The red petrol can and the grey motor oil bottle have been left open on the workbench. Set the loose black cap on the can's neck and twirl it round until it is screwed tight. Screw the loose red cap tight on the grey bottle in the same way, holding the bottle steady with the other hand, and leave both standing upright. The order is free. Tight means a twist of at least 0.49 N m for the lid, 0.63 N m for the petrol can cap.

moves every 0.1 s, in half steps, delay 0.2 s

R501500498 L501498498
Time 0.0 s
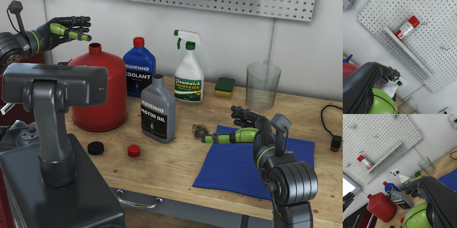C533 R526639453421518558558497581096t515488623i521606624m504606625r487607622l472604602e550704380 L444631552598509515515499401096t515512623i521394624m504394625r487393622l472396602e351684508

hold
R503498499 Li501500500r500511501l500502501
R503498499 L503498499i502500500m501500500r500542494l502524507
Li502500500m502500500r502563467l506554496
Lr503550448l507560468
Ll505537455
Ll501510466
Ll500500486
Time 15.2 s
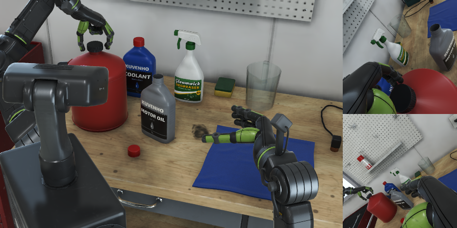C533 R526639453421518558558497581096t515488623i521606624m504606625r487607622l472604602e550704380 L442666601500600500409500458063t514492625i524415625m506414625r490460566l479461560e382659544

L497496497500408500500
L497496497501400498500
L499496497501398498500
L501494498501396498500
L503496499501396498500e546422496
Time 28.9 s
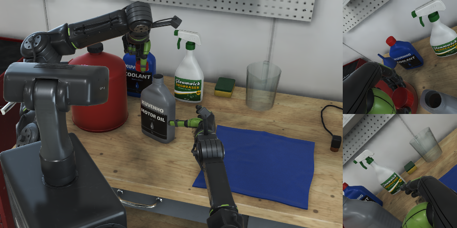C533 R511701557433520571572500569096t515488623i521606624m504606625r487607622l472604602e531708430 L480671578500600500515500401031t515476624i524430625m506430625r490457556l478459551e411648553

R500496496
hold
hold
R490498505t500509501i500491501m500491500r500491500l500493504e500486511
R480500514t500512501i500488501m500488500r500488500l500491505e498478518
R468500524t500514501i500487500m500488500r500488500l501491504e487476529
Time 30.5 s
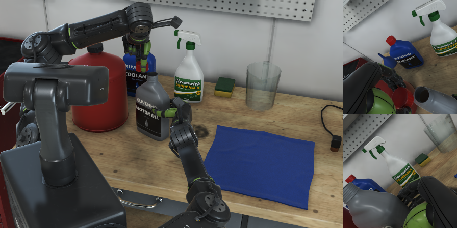C533 R494703572432520571572500569047t515513624i521575625m504575625r487572622l472572609e520698445 L479671577500600500515500401031t515476624i524430625m506430625r490457556l478459551e412648553

Rt503541487i499476494m500487497l500498500
R498500499t503540487i499474494m500486497r500493498l500496500
Ri499474493
Rt503541486
hold
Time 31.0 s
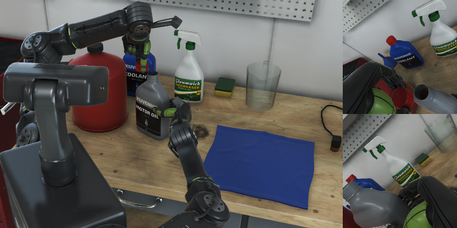C533 R494703572432520571572500569043t515516624i520575626m504574625r487572621l472570609e520698445 L480671577500600500515500401031t515476624i524430625m506430625r490457556l478459551e412648553

hold
hold
hold
hold
hold
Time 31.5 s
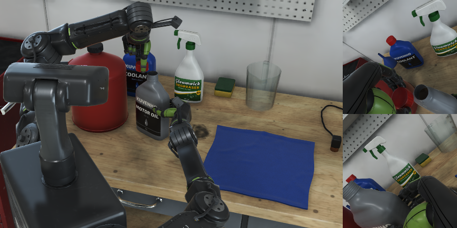C533 R494703572432520571572499569043t515516624i520575625m503574625r487571621l472569609e520698445 L480671577500600500515500401031t515476624i524430625m506430625r490457556l478459551e412648553

R503498492 L503498497
R509496488 L507498494
R519496483 L510496491
R525494479t503541485i500474493m501486496r501497500l500499500 L513496488
R526494475i500473492m501485496r501497500l500495500 L515496488
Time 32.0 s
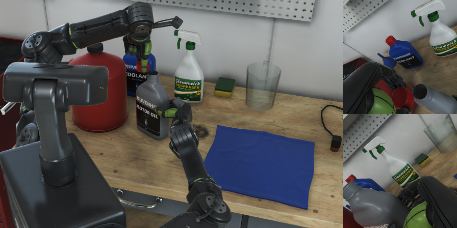C533 R495703571432521571572500569033t515524623i520572625m503571625r487568620l472569609e522698444 L481671577500600500515500401031t515476624i524430625m506430625r490457556l478459551e413647553

R522494476t503528489i500475492m501485496r500498500l500494500 L513498488e506486496
R519498477t503511496i500488497m500492499r500498500l500497500 L510498489e504484495
R518498479t503512496i500487496r500498500 L510496491e506488496
R512500485t500486507i500506502m500505503r500497501 L507496492e505494498
R505498491t500482507i500506502m500507503 Le500498500
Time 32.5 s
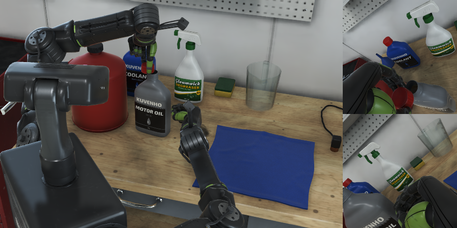C533 R503703565432521571572500569000t515550617i521556623m504555622r488564620l472564609e528698438 L485671575500600500515500401031t515476624i524430625m506430625r490457556l478459551e415644552

Rt500483506
Rt500492503 L499498497
Rt500495501i500503500m500503500r500502500l500502500
R503496491t500485500i500515500m500515500r500514500l500513500 L484496486503506499500
R510494484t500474500i500526501m500522501r500521501l499524500 L460494468505514498500
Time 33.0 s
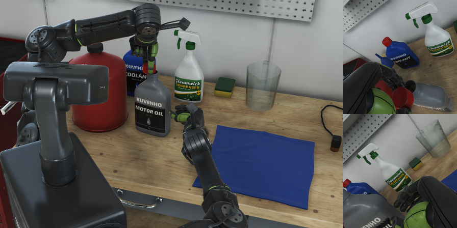C533 R503703565432521571572500569015t515532624i521562625m504562625r488563621l472565609e529698438 L485671575500600500515500401031t515476624i524430625m506430625r490457556l478459551e415643552

R515492476500502500500t500466500i500534500m500534500r500529501l499529497 L431500449510532497500
R517492466t500470499i500530499m500527501r500525501l500523494 L409508435514550497500
R515494459500502500500t500481498m500521499r500519499l501514494e527506467 L409536435516558497500
R510494457500502500500r500512499l501508496e525508467 L426572445515560501500
R505496457500502500500r500507499e516524468 L450600462509560505500e414648456
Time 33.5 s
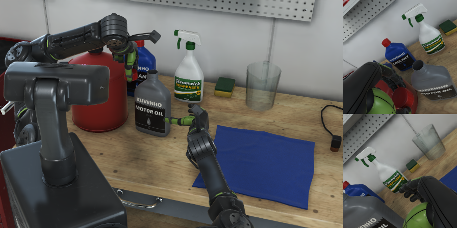C533 R507701557434521572573500568096t515489623i521605624m504604626r488602622l472601604e534700431 L465676561505599511475512404031t515476624i524430625m506430625r490457556l478459551e394663551

R503498458500502500500 L468614476503560510500
R500498466 L478620485498560512500
R498496476500500500500 L483620489491562512500e437604415
R499496487 L486622493488560510500e451582418
R498498493 L491620495486556510500e463554433
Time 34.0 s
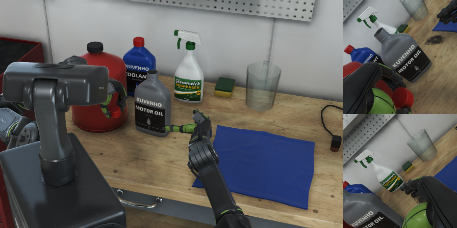C533 R508701549435521573575500567096t515488623i521606624m504606625r488606622l472603603e537705423 L458705556503600508430508429031t515476624i524430625m506430625r490457556l478459551e373697535

L495600496489538507500e476532455
L499572497495516502500e484520469
L501546498
L501524498
L499510497
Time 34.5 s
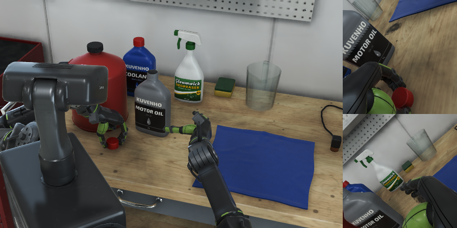C533 R508701548435521573574500567096t515488623i521606624m504606625r488606622l472603603e538706423 L457730555499600500412500452031t515476624i524430625m506430625r490457556l478459551e367705523

Lt501476493i498512497m501511497
L499502497500500500500
hold
hold
hold
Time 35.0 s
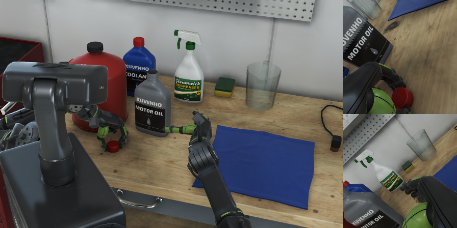C533 R508701548435521573574500567096t515488623i521606624m504606625r488606622l472603603e537706423 L457730555501600501412501452031t515476624i524430625m507430625r490457556l478459551e366706522

hold
hold
hold
hold
hold
hold
hold
hold
hold
hold
hold
hold
hold
hold
Lt502477493i498511497
hold
hold
hold
Lt502475492i498512497
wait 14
Lt503475492m500512496
hold
hold
hold
hold
hold
hold
hold
hold
Lt502479494i498510498m500510497
L501504498t501492498i499504499m500504499
Lt500501500i500499500m500499500
L499502497497500501500t500503500i500497500m500497500
L499492497t500504500i500495500m500495500
